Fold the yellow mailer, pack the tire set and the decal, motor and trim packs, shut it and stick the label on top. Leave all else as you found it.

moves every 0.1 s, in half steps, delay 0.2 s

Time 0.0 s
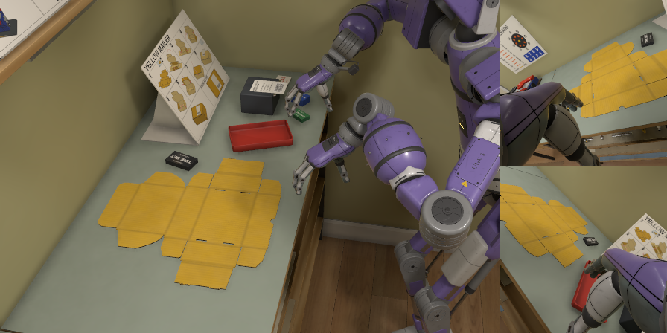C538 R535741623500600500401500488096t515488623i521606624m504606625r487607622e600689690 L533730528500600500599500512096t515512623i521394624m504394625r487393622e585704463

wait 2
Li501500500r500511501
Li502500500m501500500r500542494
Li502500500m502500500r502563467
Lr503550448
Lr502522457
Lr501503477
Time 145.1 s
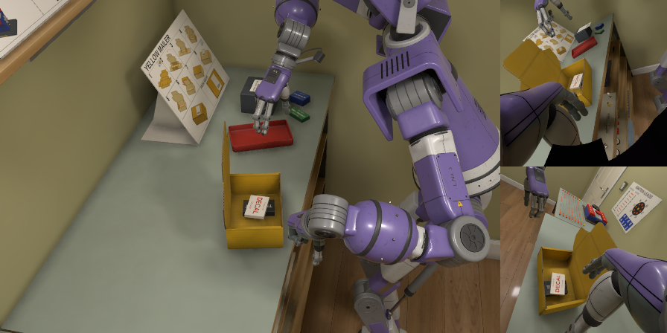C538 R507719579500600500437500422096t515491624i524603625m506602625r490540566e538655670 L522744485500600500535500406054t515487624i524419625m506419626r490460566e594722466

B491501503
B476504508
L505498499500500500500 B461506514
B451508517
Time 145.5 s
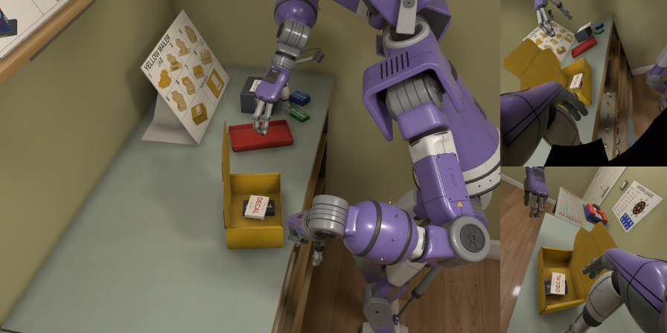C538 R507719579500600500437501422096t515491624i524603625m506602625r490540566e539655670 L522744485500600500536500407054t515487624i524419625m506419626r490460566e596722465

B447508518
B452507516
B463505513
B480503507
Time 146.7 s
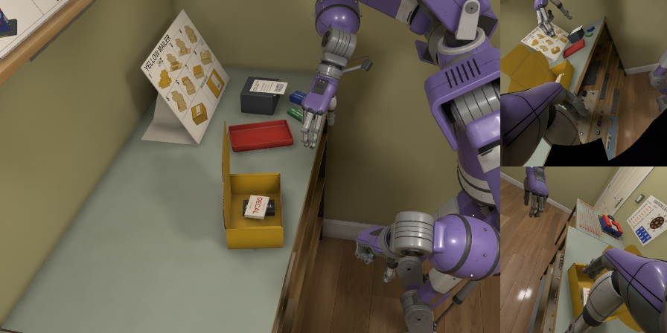C538 R536719564500600500443500418096t515491624i524603625m506602625r490540566e560655657 L557744471500600500542500409054t515487624i524419625m506419626r490460566e631722457

hold
hold
R500500500499502497500
R503500499495506493500
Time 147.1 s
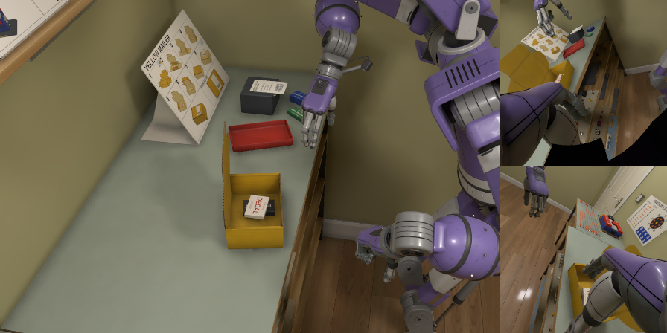C538 R536719564500600500443500418096t515491624i524603625m506602625r490540566e560655657 L557744471500600500542500409054t515487624i524419625m506419626r490460566e631722457

R508500498488514484500
R513500498485522475500
R514500496479530465500e507518516
R515496495474538457500e511518520
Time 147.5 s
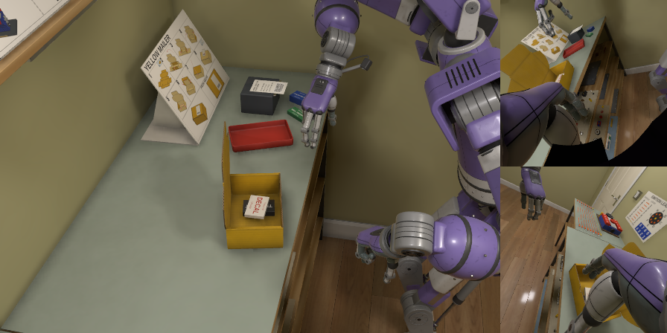C538 R537719563506600496439501421096t515491624i524603625m506602625r490540566e560656658 L557744471500600500542500409054t515487624i524419625m506419626r490460566e631722457

R515490495469546447500e515522525
R513484494464552439500e520526530
R507480495461558431500
R497470498458566422500
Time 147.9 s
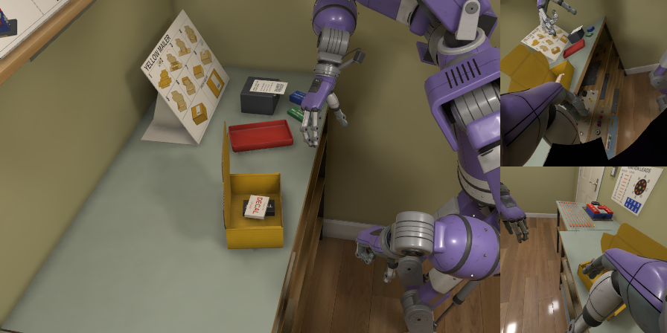C538 R540718562528593477424507436096t515491624i524603625m506602625r490540566e563660662 L557744471500600500542500409054t515487624i524419625m506419626r490460566e631722457

R485466503455570414500
R471462511452576405500
R455462525448580398500
R439462541446584390500
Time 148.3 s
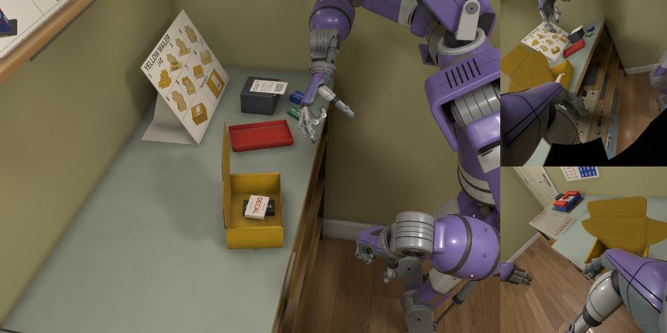C538 R541710559549551430414543472096t515491624i524603625m506602625r490540566e568668669 L557744471500600500542500409054t515487624i524419625m506419626r490460566e631722457

R426470559442586385500
R418482577439586383500
R411498601434588378500
R414512619429586380500
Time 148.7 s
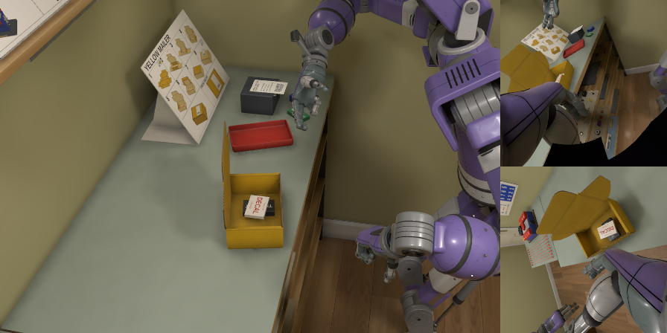C538 R530701564519495402449585486096t515491624i524603625m506602625r490540566e578676677 L557744471500600500542500409054t515487624i524419625m506419626r490460566e631722457

R422532637425588379500
R435550654419588381500
R453564667414590385500
R474574672409590391500
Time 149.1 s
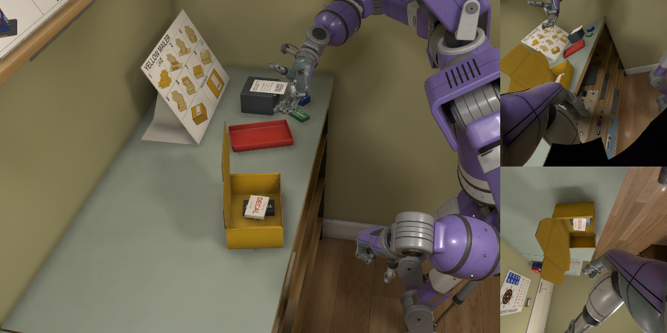C538 R507701592430470436518581443096t515491624i524603625m506602625r490540566e592680684 L557744471500600500542500409054t515487624i524419625m506419626r490460566e631722457

R496578669407590402500
R518580663407590409500
R536578656409592419500
R550570645411592430500
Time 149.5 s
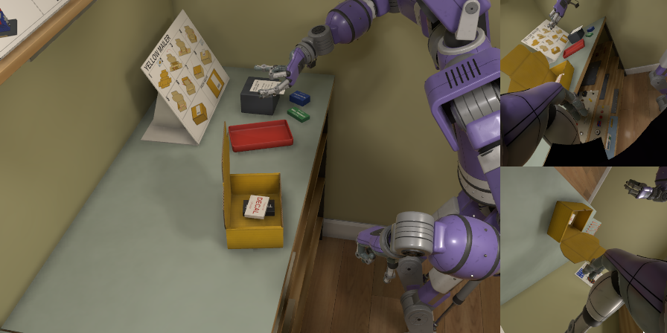C538 R500718631402522501502511401096t515491624i524603625m506602625r490540566e607681689 L557744471500600500542500409054t515487624i524419625m506419626r490460566e631722457

R560566635414592438500
R568556625417592447500
R573546610424590456500
R571536597432584465500
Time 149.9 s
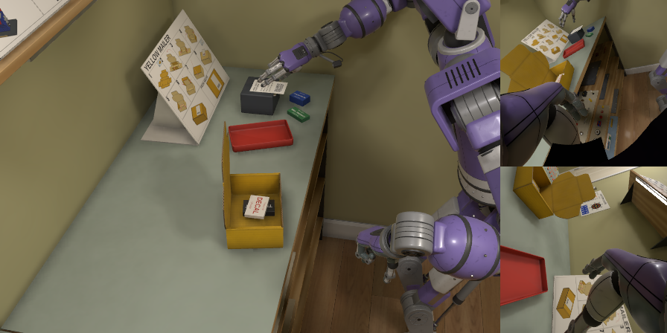C538 R511736663440577521434467433096t515491624i524603625m506602625r490540566e621678690 L557744471500600500542500409054t515487624i524419625m506419626r490460566e631722457

R571530588438582471500
R566522573447574476500e531474495
R559514565454568480500e524470495
R554510555462560485500
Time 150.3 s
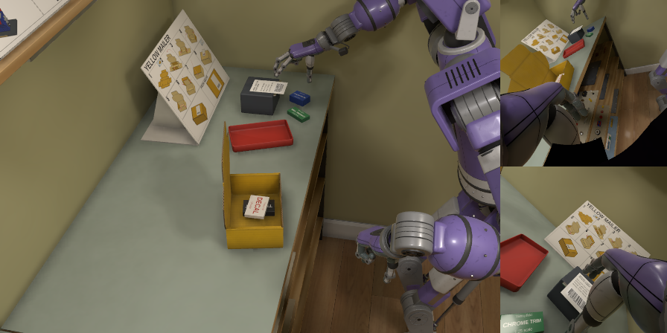C538 R526745682470595505405470496096t515491624i524603625m506602625r490540566e631673690 L557744471500600500542500409054t515487624i524419625m506419626r490460566e631722457

R547506546469552489500
R539504537476542490500
R529502526481532493500
R521500519489522496500
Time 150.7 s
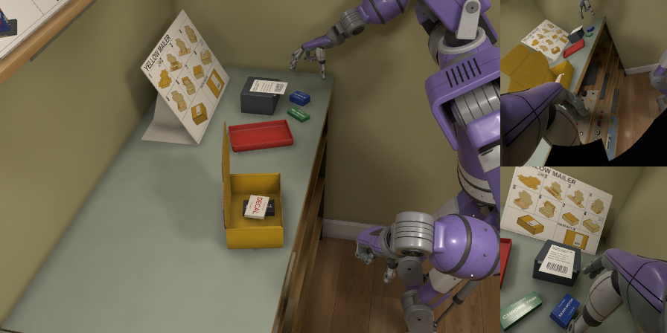C538 R539748694480597485413489548096t515491624i524603625m506602625r490540566e636667689 L557744471500600500542500409054t515487624i524419625m506419626r490460566e631722457

R510500511494512499500
hold
hold
R497506498t500501500i500499500m500499500
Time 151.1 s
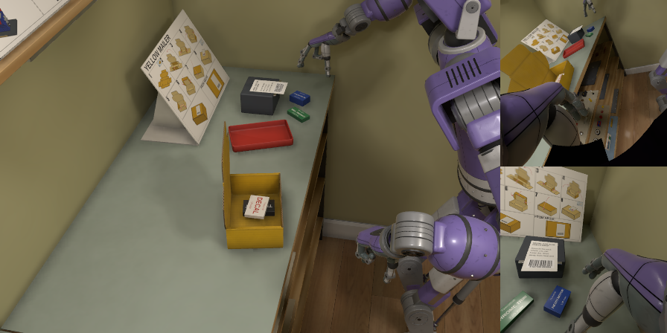C538 R545748699479595477425500566096t515491624i524603625m506602625r490540566e639666688 L557744471500600500542500409054t515487624i524419625m506419626r490460566e631722457

R481534496501500498500t500507500i500493500m500494500
R466564491t500512500i500488500m500488500
R459580487t500512500i500489500m500488500
R461576487t500512500i500489500m500488500
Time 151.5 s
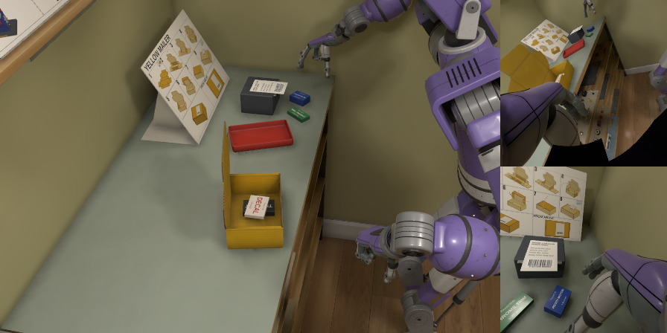C538 R544751699479595477426500567091t515494624i524600626m506601625r490540566e637667689 L557744471500600500542500409054t515487624i524419625m506419626r490460566e631722457

R472564488t500513500i500488500m500488500
R481552489t500513500i500489500m500488500
R488536493t500511500i500488500m500488500
R493524496t500501500i500500499m501500500
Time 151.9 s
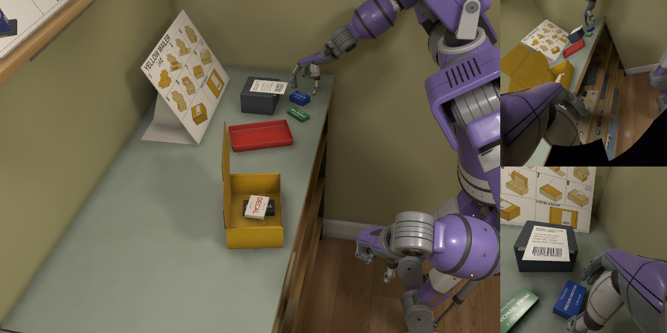C538 R536766696480595477425500567059t515510624i523584626m506584625r490540566e625677690 L557744471500600500542500409054t515487624i524419625m506419626r490460566e631722457

R496520495t501509499i500498499m500500499r500500499
Rt501512499m500499499r500500497
Rt501513499i499495500m500496499
Rt501513499i499493500m500495499r500500497
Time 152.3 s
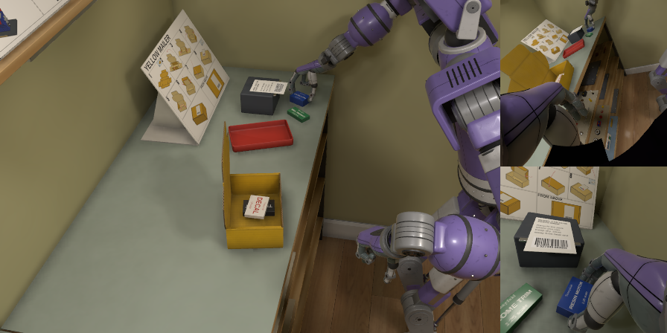C538 R534772695479595477426500567055t515511625i524581625m506581625r490540566e621680690 L557744471500600500542500409054t515487624i524419625m506419626r490460566e631722457

Rt501514498i499492500m500494499r500500497
Rt501515498m500493499
Rr500500497
hold
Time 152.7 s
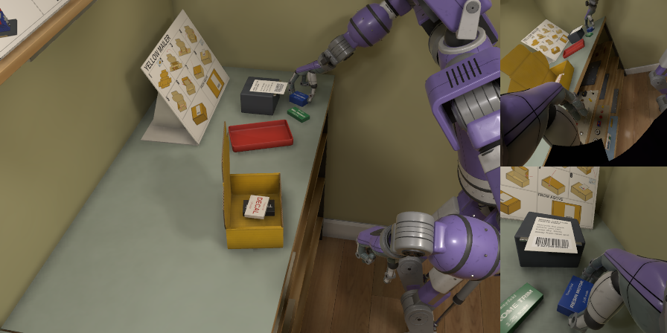C538 R534772695479595477426500567053t515513624i524581625m506581625r490540562e621680690 L557744471500600500542500409054t515487624i524419625m506419626r490460566e631722457

Ri500492499r500501497
R502498501
R510478503
R520452509r500501498
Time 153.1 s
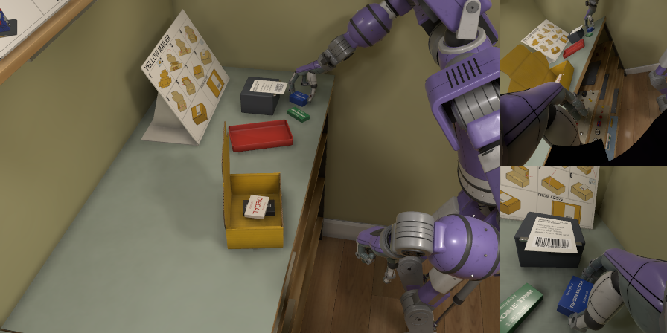C538 R534772695479595477426500567053t515513624i524581625m507580625r490541559e621680690 L557744471500600500542500409054t515487624i524419625m506419626r490460566e631722457

R531426511
R535410507
R535402500500500500500
R529408494
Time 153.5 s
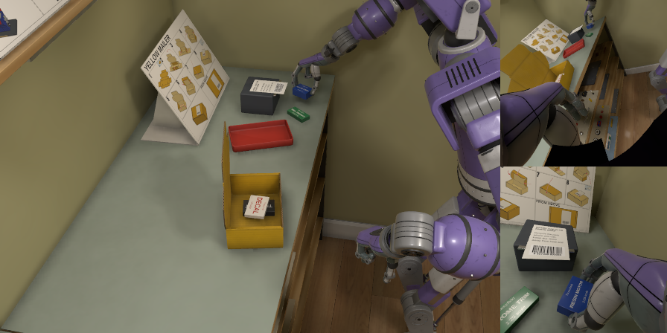C538 R538763696480595477426500567053t515513624i524580625m507580625r490542556e628675690 L557744471500600500542500409054t515487624i524419625m506419626r490460566e631722457

R517442494
R506478497
hold
hold
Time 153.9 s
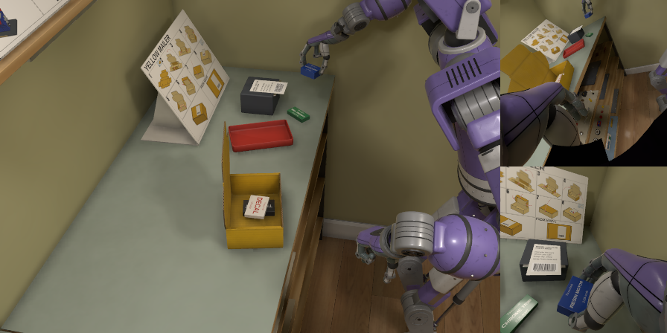C538 R544745696479595478426500567053t515513624i524580625m507580625r490542556e639665688 L557744471500600500542500409054t515487624i524419625m506419626r490460566e631722457

R486502452500494500500
R470502404500488500500
R462502378500484500500
R463502381500484500500
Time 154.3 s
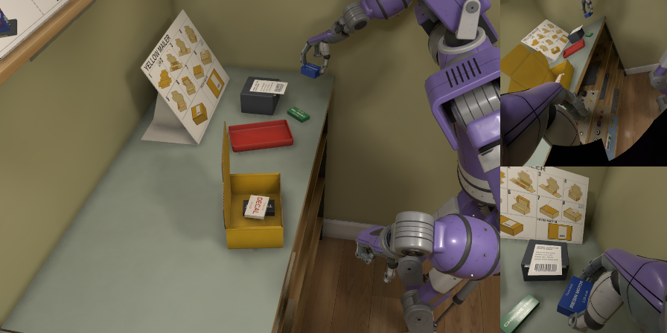C538 R543745693480595477425500566053t515513624i524580625m507580625r490542556e638665688 L557744471500600500542500409054t515487624i524419625m506419626r490460566e631722457

R465502385500484500500
R466502380498484499500
R465502382498486499500
R463502381500486500500
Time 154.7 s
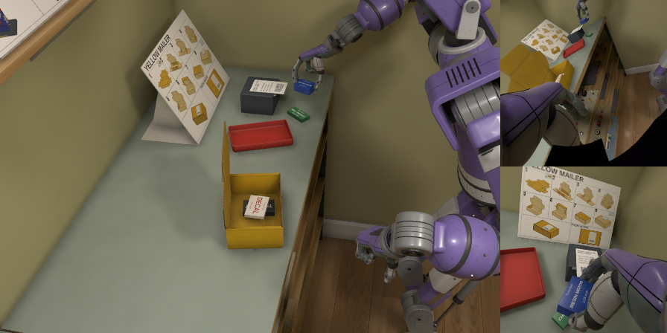C538 R536745671482595476419500558053t515513624i524580625m507580625r490542556e630672690 L557744471500600500542500409054t515487624i524419625m506419626r490460566e631722457

R464502384499484502500
R465502385499484502500e412550484
R465502382500484500500e403550476
R464502379500484500500e398552464
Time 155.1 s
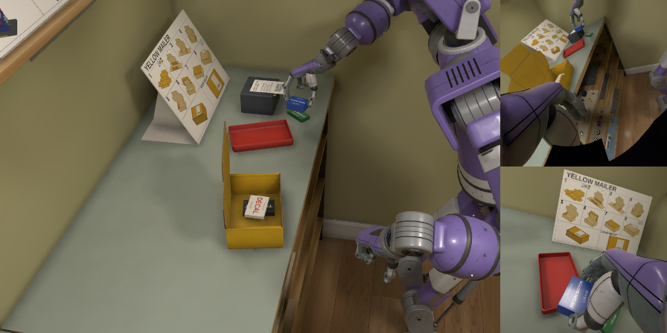C538 R527746643486595473412500548053t515513624i524580625m507580625r490542556e614682690 L557744471500600500542500409054t515487624i524419625m506419626r490460566e631722457

R466502380500484500500e400550453
R465502382500486500500e401544447
R464502379498486499500e402540438
R466502383498486499500t502516499r500501500e410534431
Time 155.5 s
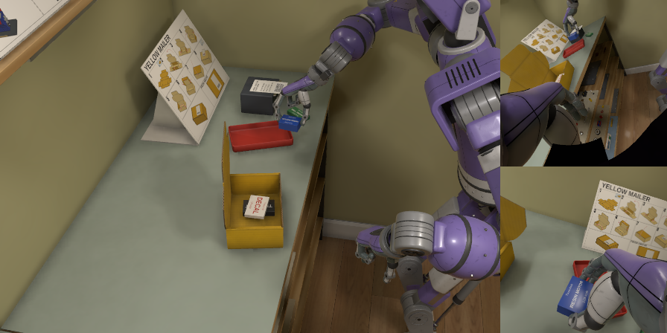C538 R520746618489595472407500537053t515513624i524580625m507580625r490542556e594693683 L557744471500600500542500409054t515487624i524419625m506419626r490460566e631722457

R466502383500484500500e415530423
R464502379499484502500e419526416
R465502382499484502500e428520414
R465502382499484502500e433514408
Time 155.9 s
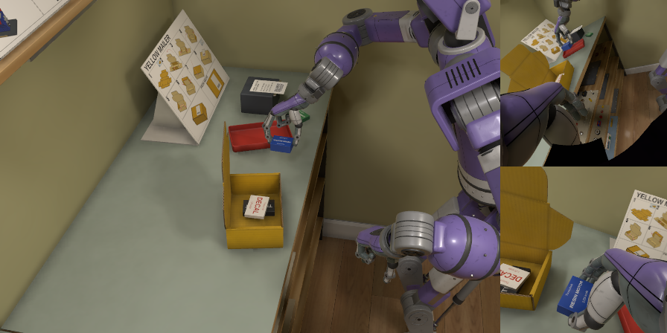C538 R513747596492595471404501529053t515513624i524580625m507580625r490543556e573700668 L557744471500600500542500409054t515487624i524419625m506419626r490460566e631722457

R465502385500486500500e440510405
R465502382500486500500e446506399
R465500385499486502500e456502400
R465502385499486502500e464500400
